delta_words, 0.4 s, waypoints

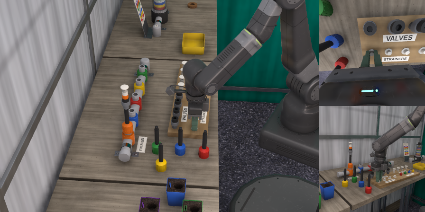R 110 1027 1178, 0 100 0, 10 0 100, 12. Base. Camera 1063, -1 62 78, 100 1 0

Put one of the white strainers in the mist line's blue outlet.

R left 7 up 48 away 1 tipaway 0 close 3 B500500500
